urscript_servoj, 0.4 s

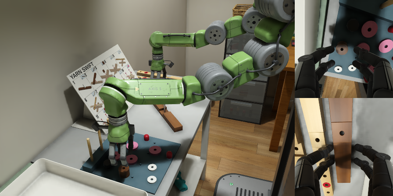R joints 2 23 33 31 32 -104 -57, 607 -214 30, 0 0 -100, 4 100 0, 45, tips 18 -31 147, 18 31 146, -18 31 146, -18 -31 146. L joints 31 8 48 42 41 -121 111, 502 452 84, 0 0 -100, 20 -98 0, 41, tips 18 29 147, 18 -29 146, -18 -29 146, -18 29 146. Torso joints 757. Base. Camera 143 1050 703, 34 -80 -49, -93 -36 -5
servoj([0.0312, 0.3946, 0.5673, 0.5360, 0.5642, -1.8080, -0.9963]) # right
rq_move(163) # right
set_thumb([0.018, -0.031, 0.147]) # right
set_index([0.018, 0.031, 0.146]) # right
set_middle([-0.018, 0.031, 0.146]) # right
set_ring([-0.018, -0.031, 0.146]) # right
servoj([0.5439, 0.1383, 0.8311, 0.7375, 0.7199, -2.1043, 1.9436]) # left
rq_move(171) # left
set_thumb([0.018, 0.029, 0.147]) # left
set_index([0.018, -0.029, 0.146]) # left
set_middle([-0.018, -0.029, 0.146]) # left
set_ring([-0.018, 0.029, 0.146]) # left
set_torso([0.757])
set_base([0.000, 0.000, 0.0000])

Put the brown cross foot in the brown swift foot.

servoj([0.0319, 0.4017, 0.5533, 0.5336, 0.5566, -1.7910, -1.0052]) # right
rq_move(153) # right
set_thumb([0.018, -0.034, 0.147]) # right
set_index([0.018, 0.034, 0.147]) # right
set_middle([-0.018, 0.034, 0.147]) # right
set_ring([-0.018, -0.034, 0.147]) # right
